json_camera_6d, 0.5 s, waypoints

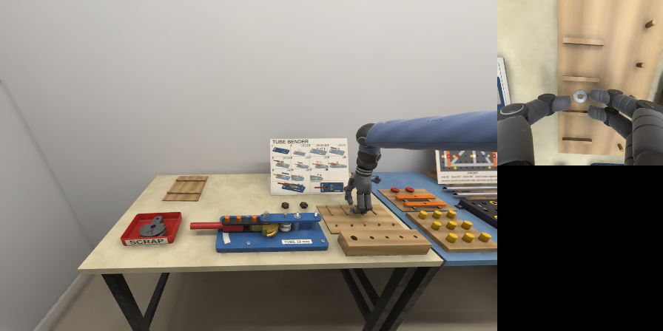R 481 192 856, 1 90 45, 2 45 -90, 26, tips 0 -25 158, 15 24 160, -15 23 160. Base. Camera 584, 0 -90 -44
{"arm": {"position": [0.481, 0.192, 0.856], "rotation": [1.000, -0.013, 0.013, 0.017, 0.445, -0.895], "gripper": 0.026, "thumb": [0.000, -0.025, 0.158], "index": [0.015, 0.024, 0.160], "middle": [-0.015, 0.023, 0.160]}, "base": [0.000, 0.000, 0.000]}

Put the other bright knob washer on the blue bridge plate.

{"arm": {"position": [0.481, 0.210, 0.865], "rotation": [1.000, -0.013, 0.014, 0.018, 0.446, -0.895], "gripper": 0.026, "thumb": [0.000, -0.024, 0.159], "index": [0.015, 0.023, 0.160], "middle": [-0.015, 0.023, 0.160]}, "base": [0.000, 0.000, 0.000]}
